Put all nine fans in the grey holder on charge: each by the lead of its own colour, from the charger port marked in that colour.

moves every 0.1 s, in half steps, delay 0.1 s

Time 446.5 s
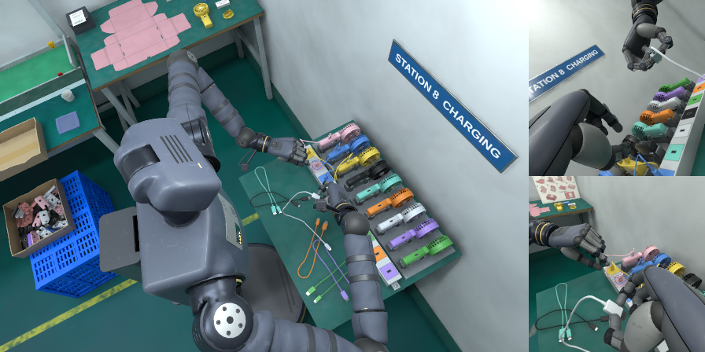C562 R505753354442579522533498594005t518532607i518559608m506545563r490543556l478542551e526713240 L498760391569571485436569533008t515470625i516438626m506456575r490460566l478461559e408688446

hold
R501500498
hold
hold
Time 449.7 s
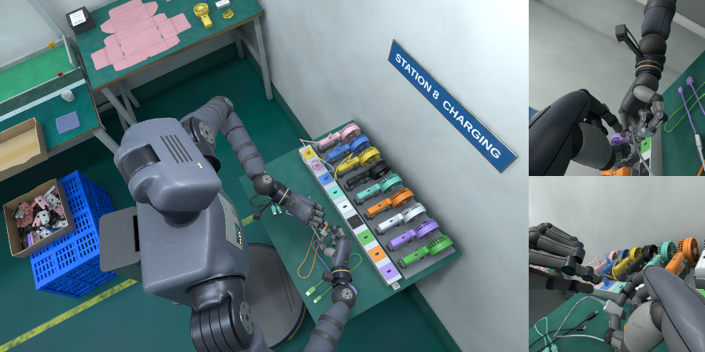C562 R511781334445541573570475566005t518532607i518559608m506545563r490543556l478542551e481745219 L507768339565576491451550571008t515470625i516438626m506456575r490460566l478461559e428728431

L501526477501504507500
L509530484502502505500
L511526489
L509518493
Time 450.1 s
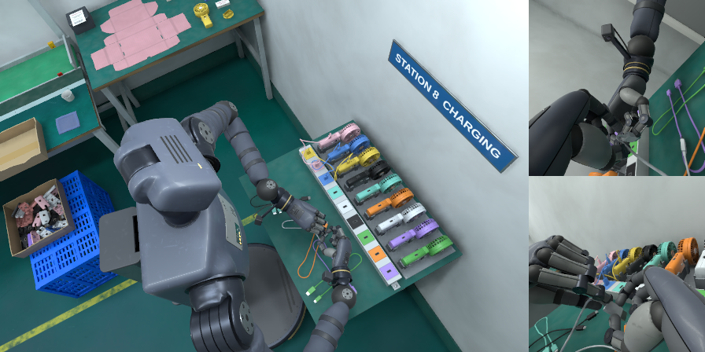C562 R511781334445541573570475567005t518532607i518559608m506545563r490543556l478542551e481745219 L508775335561579490450547573008t515470625i516438626m506456575r490460566l478461559e432732428

L503510497
Lt499500499
hold
hold
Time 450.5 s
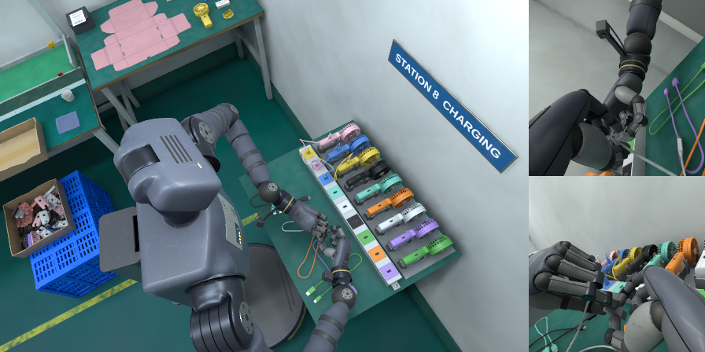C562 R511781334445541573570475567005t518532607i518559608m506545563r490543556l478542551e481745219 L509776334561579490450547573008t515470624i516438626m506456575r490460566l478461559e432733427

hold
Lt501499500i500502500
Rt500516491i503485490 Lt500496500i500505500
Li500505500
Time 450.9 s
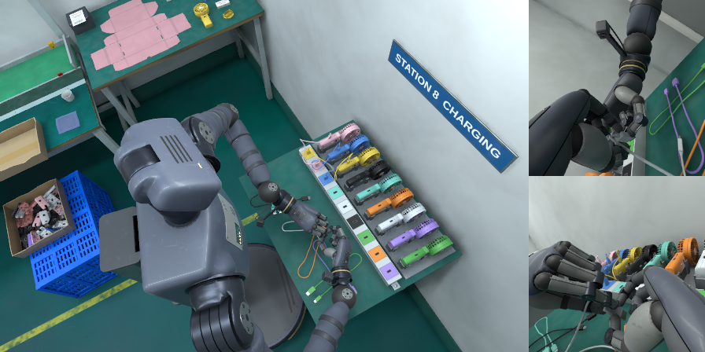C562 R511781334445541573570475567005t518532607i518559608m506545563r490543556l478542551e481745219 L509776334561579490450547573007t515469624i516439626m506456575r490460566l478461559e432733427

Lt500496500i500506500
Lt500497501i501506500
Lt500497500i500501499
Lt500496500i500500499
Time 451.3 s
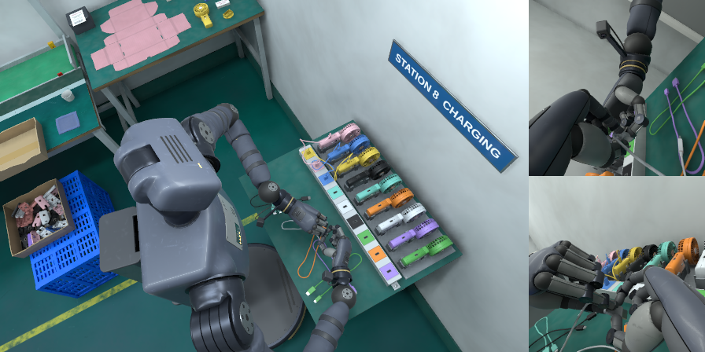C562 R511781334445541573570475567004t515533606i520559608m506545563r490543556l478542551e481745219 L509776334561579490450547573000t515465625i516444626m506456575r490460566l478461559e432733427

Lt500496499i501507498m500500499
Lt501492497i502513497m500500497r500500498l501500499
Lt502488496i503517495r500500497l501500497
Lt502487495i503517494m500500497r500500497
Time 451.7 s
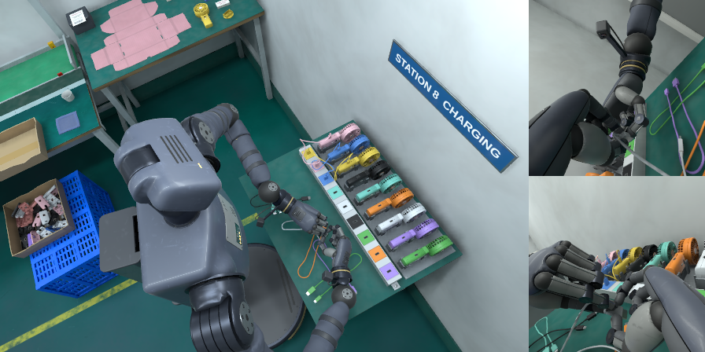C562 R511781334445541573570475567004t515533606i520559608m506545563r490543556l478542551e481745219 L509776334561579490450547573000t515463624i516445626m506456573r490460565l479461559e432733427

Rt504515492i501485490 Lm500500497r500500497l501500497
Lm500500497r500500497
Lm500500497r500500497l500500498
L500500500m500500497r500500497l500500498
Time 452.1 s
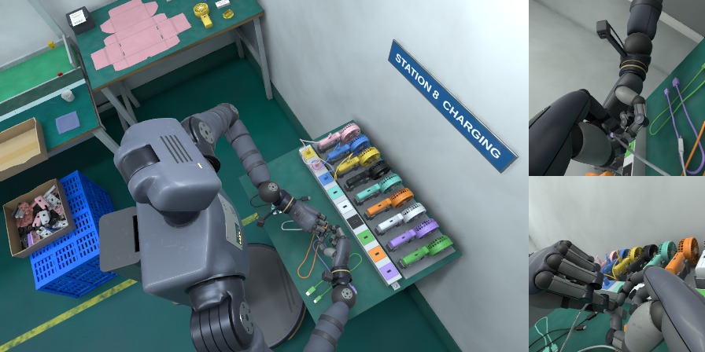C562 R511781334445541573570475567004t516533607i519559608m506545563r490543556l478542551e481745219 L509776334561579490450547572000t515463624i516445626m506456569r490460561l479461555e432733427

Rt503514492i502486491
Rt501507497i500493497 Lm500500497r500499498l500499498
Rt500499500i501500500
Rt500498500i501502500
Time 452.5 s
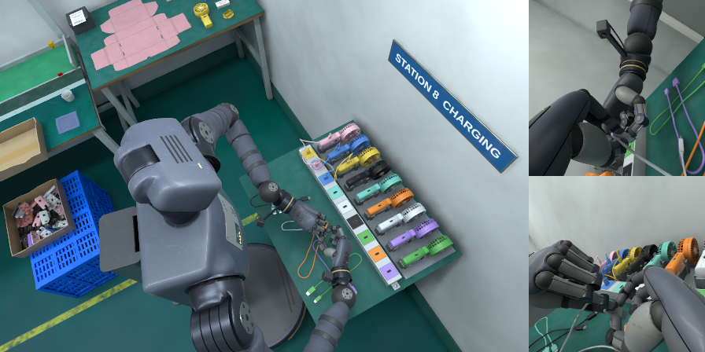C562 R511781334445541573570475567004t516533607i518559608m506545563r490543556l478542551e481745219 L509776334561579490450547572000t515463624i516446626m506456565r490460558l479460553e432733427

Rt500497500i501503499 Lm500499498r500499499l500499499
Rt500496501i500504500
Rt500495500i499507500m500499504r500499502l500499501
Rm500500506r500498506l501498505 Lr499499499l500499499
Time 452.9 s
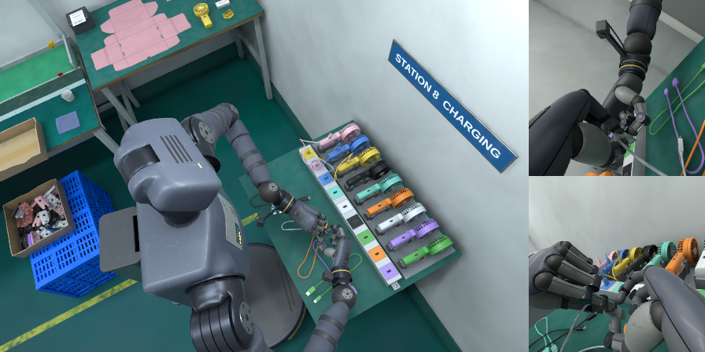C562 R511781334445541573570475567011t516528608i519563608m506545563r490543556l478542551e481745219 L509776334561579490450547573000t515464624i516446626m506455563r490459557l478459552e432733427

Rt501499499i499503499m500500506r500499504l500499503
Rm500500506r500497504l501498503
Ri499500500m500499505r500499505l501498503
R507500494
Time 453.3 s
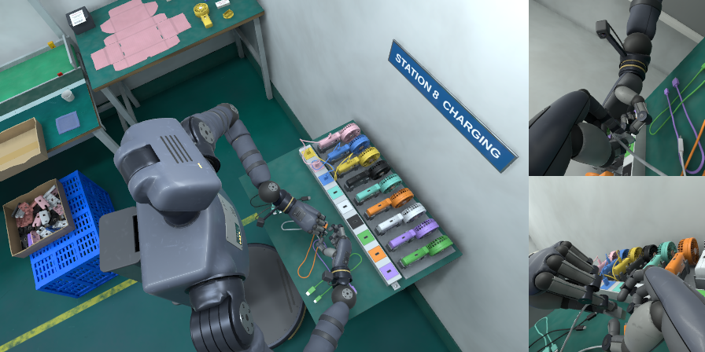C562 R511781334445541573570475567015t517526607i518568607m506544571r490540561l479539555e481745219 L509776334561579490450547573000t515464624i516446626m506455563r490458556l478458551e432733427

R517502485m500500502r500501503
R529502477l500500501
R538500472502500501500r500500501l500500501
R544494467e519486491 L500490506501502503500
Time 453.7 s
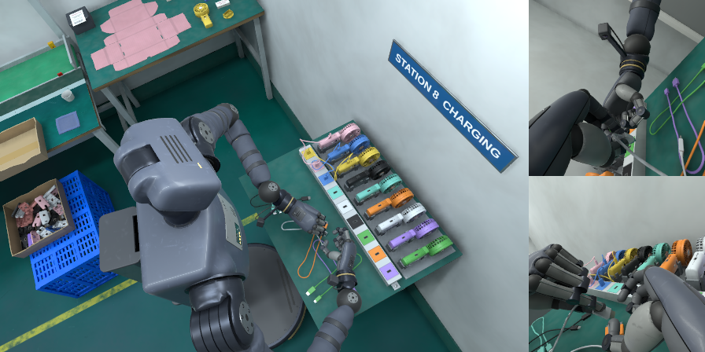C562 R516782331445541573570475567014t517526606i517568608m506544574r490540565l479538558e482745219 L509776334561579490450547573000t515464624i516446626m506455563r490458556l478458551e432733427

R549486462l500501501e523480486 L500478515502502505500
R549482462 L515476532508504512500
R543482464 L531482545515508521500
R529488477 L543492553518510529500
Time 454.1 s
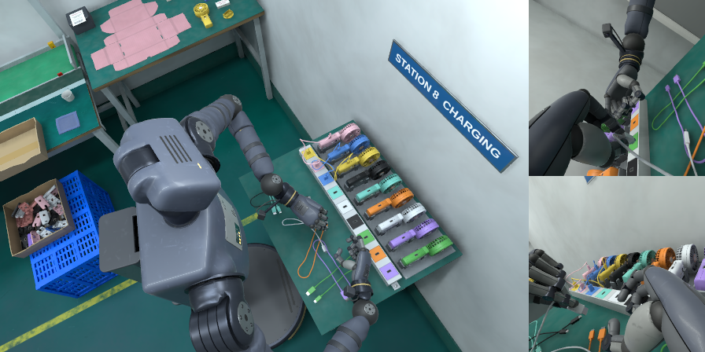C562 R526779323445540573570475566014t517526606i517568608m506544574r490540566l479539559e486741217 L511772339555583492449541576000t515464624i516446626m506455563r490458556l478458551e436727431

R513496490 L550500556519512532500
L554508557519512532500e587400519
L554512557518510529500e588396507
L554518553516510528500e586404491
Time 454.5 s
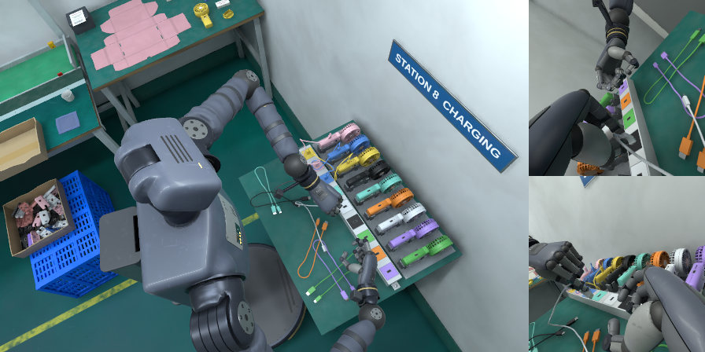C562 R528777320445540573570475566014t517526606i517568608m506544574r490540566l479539559e487740216 L521774352534594501449517584000t515464624i516446626m506455563r490458556l478458551e454708438

L553522548515508526500e584414476
L545526536512506518500e568438472
L534530527506502511500e550462473
L520522515502500505500e529484482
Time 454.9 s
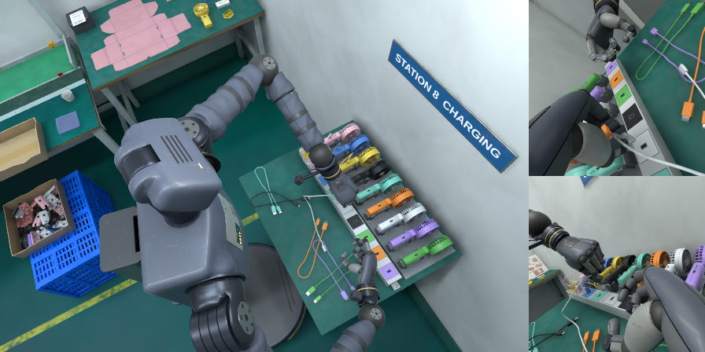C562 R528778320445540573570475566014t517526606i517568608m506544574r490540566l479539559e487740216 L531779362519598509453501588000t515464624i516446626m506455563r490458556l478458551e471690434

L507508505e509498493
hold
hold
hold
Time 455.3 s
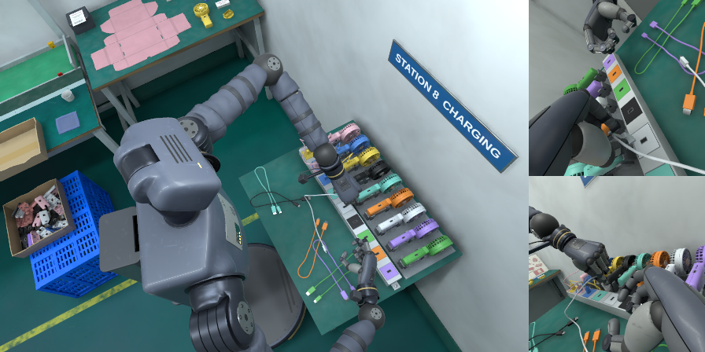C562 R528777321445540573570475566014t517526606i517568608m506544574r490540566l479539559e487740216 L532781363518598510453500588000t515464624i516446626m506455563r490458556l478458551e475688432

hold
hold
hold
hold
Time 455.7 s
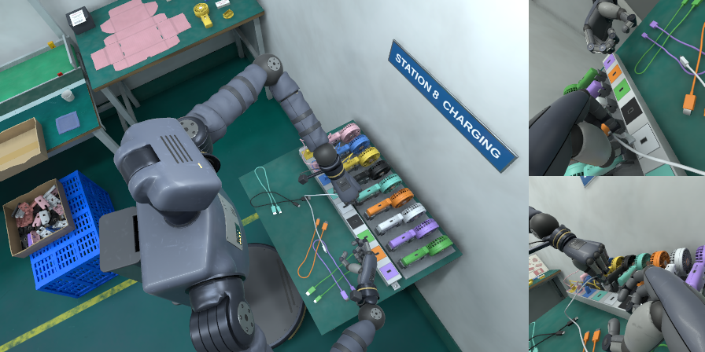C562 R528778320445540573570475566014t517526606i517568608m506544574r490540566l479539559e487740216 L532781363518598510452500588000t515464624i516446626m506455563r490458556l478458551e475688432

hold
hold
hold
hold
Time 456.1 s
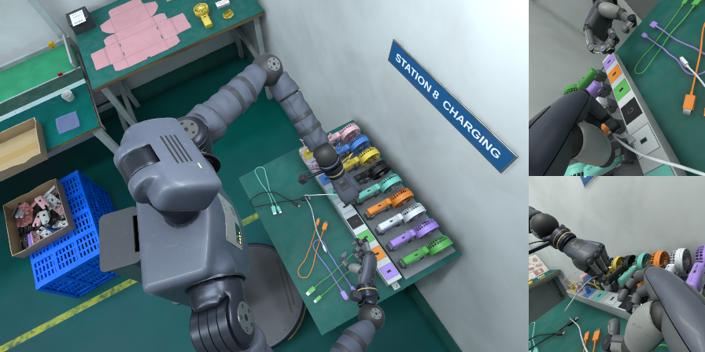C562 R528778321445540573570475566014t517526606i517568608m506544574r490540566l479539559e487740216 L532781363518598510452500588000t515464624i516446626m506455563r490458556l478458551e475688432

hold
hold
L497506501496502505500
L498510504490502509500e517478490
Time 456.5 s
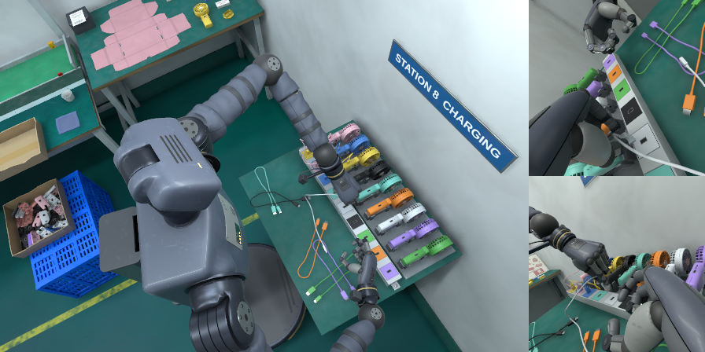C562 R528778321445540573570475566014t517526606i517568608m506544574r490540566l479539559e487740216 L532782363518598509453500588000t515464624i516446626m506455563r490458556l478458551e475688432

L502512505488500512500e512490492
L503512503487498510500e503504497
L500516504488498508500e496522500
L500518504490500509500e487530505
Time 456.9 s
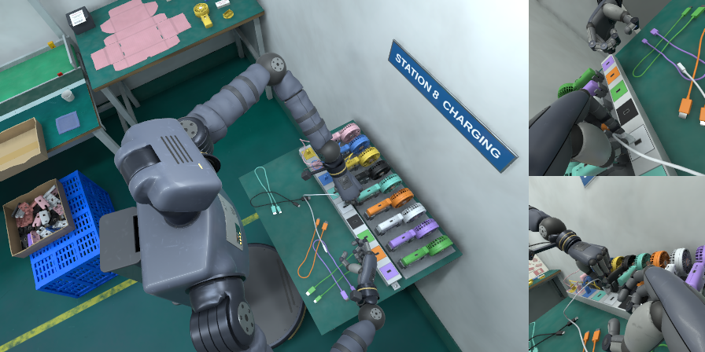C562 R528778320445540573570475566014t517526606i517568608m506544574r490540566l479539559e487740216 L532784364510599500452505588000t515464624i516446626m506455563r490458556l478458551e477686430

Le490522504
L500502500497500501500
R500500500
hold
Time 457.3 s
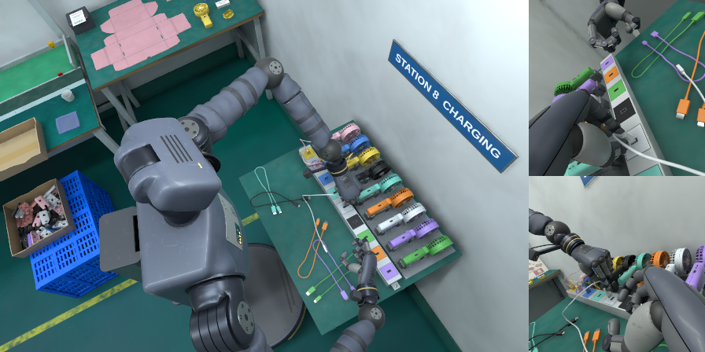C562 R528778321445540573570475566014t517526606i517568608m506544574r490540566l479539559e487740216 L532786364507600496452507588000t515464624i516446626m506455563r490458556l478458551e475691431

hold
hold
hold
hold
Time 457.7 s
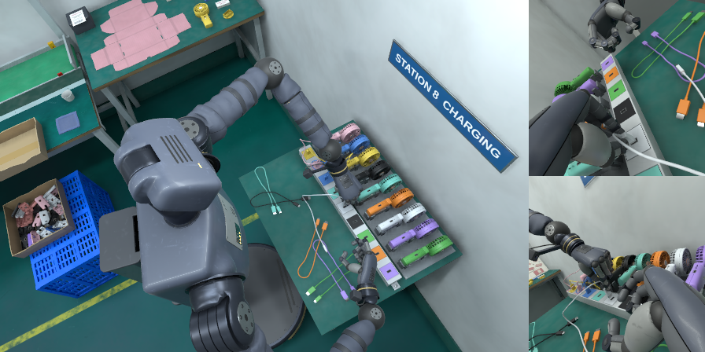C562 R528778321445540573570475566014t517526606i517568608m506544574r490540566l479539559e487740216 L532786364507600496452507588000t515464624i516446626m506455563r490458556l478458551e475691431

hold
hold
L501502498
L501506498
L503508499
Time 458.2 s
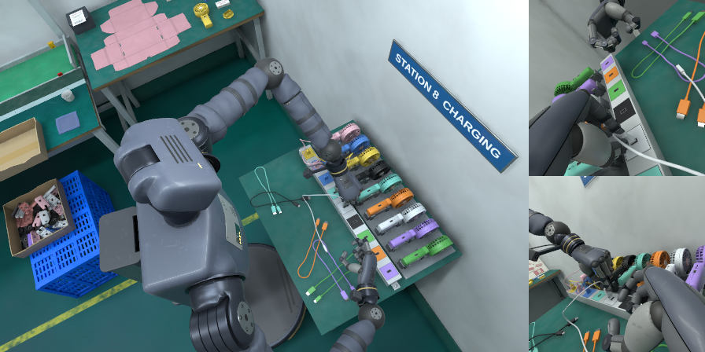C562 R528778321445540573570475566014t517526606i517568608m506544574r490540566l479539559e487740216 L532787364507600496452507588000t515464624i516446626m506455563r490458556l478458551e475691431

L503510499
L500512500
L497510501
L497506501
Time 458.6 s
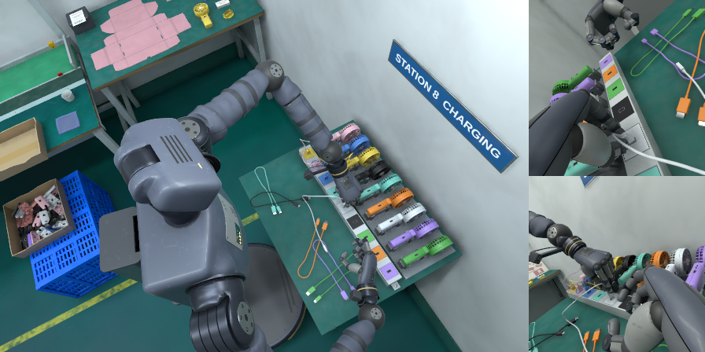C562 R528778321445540573570475566014t517526606i517568608m506544574r490540566l479539559e487740216 L533789363507600496452507588000t515463624i516446626m506455563r490458556l478458551e475693431

hold
hold
Lt502478491i504524489r500499500l501501501
L498506499500502500500t504468485i507533481
L497508501500504500500i507534481
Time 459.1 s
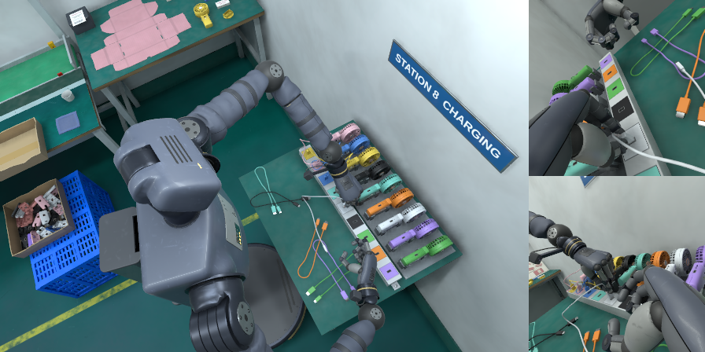C562 R528778321445540573570475566014t517526606i517568608m506544574r490540566l479539559e487740216 L533789363508600496452507588000t514463624i517446626m506455563r490458556l478458551e475693431

L497512503t505468485l500500499
L496514505t505468484
L498516506
L496520505
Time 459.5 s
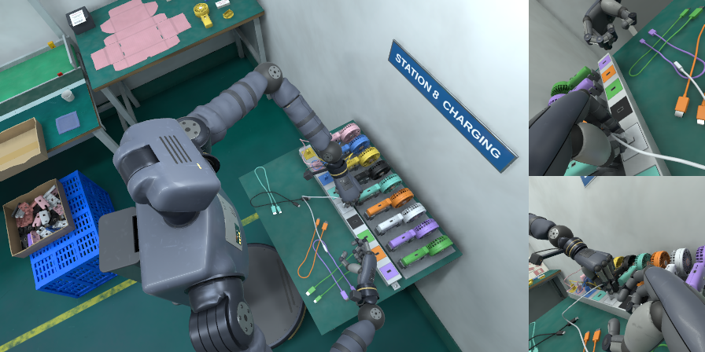C562 R528777320445540573570475566014t517526606i517568608m506544574r490540566l479539559e487740216 L533790363508600496454507588000t514462624i516446626m506455563r490457556l478459551e474695431

L495520507e502508496
L495520507
L494522508
hold
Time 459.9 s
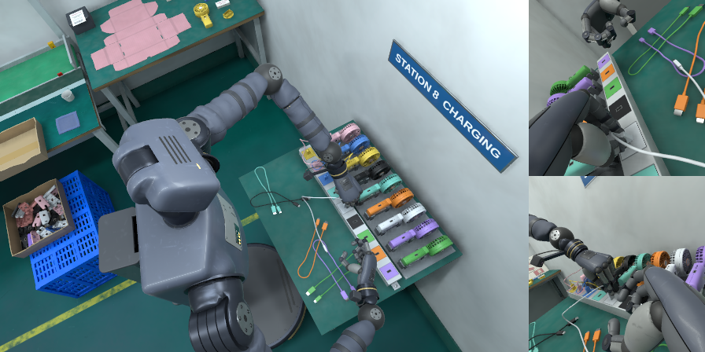C562 R528777320445540573570475566014t517526606i517568608m506544574r490540566l479539559e487740216 L533791364508600496454508588000t514461623i516445626m506455563r490457556l478459551e474696430

hold
hold
R496506505484502506500t500501499i500499499 L495512507t505472487i507532483l500500501
R487512505470506514500t500504499i500496499m500500499r500500499l500500499 L495504507t503486495i503517492m500501504r500500503l501502502
R488512504468508515500t500501500i500499500m500500501r499500500l501500500 L495504507t502503500i500499498m500501509r500503505l501502505
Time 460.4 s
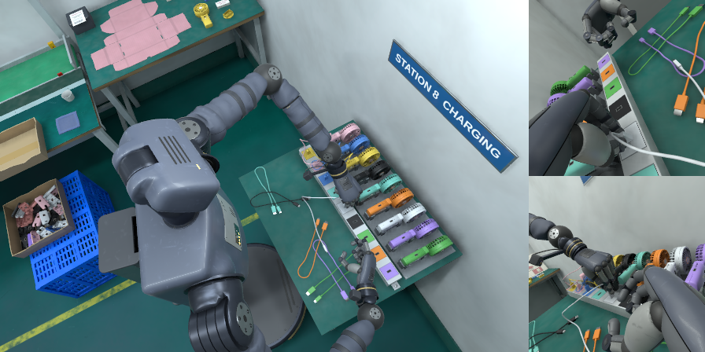C562 R527778321445543572571479567014t517527606i517568608m506544574r490540566l479539559e488739215 L532791364508600496454508588000t514461623i516445626m506455563r490457556l478459551e474696431

R486510503466506514500t500503499i500497499m500500499r500500499l500500499 L495504507t501508501i499492499m500500507r500502505l501502507
R484506502467504512500t500501501i500499501m500500501r500500501l500500501 L496496505t501510501i499493499m500500503
R486506503467504512500t501500500i500498500m500500499r500501500 L498486504t500507501i499494500m500500502r500500502l500500503
R486506503465504511500i500500501m500500501r500500501e576426506 L498468499t500502501m500500502r500500502
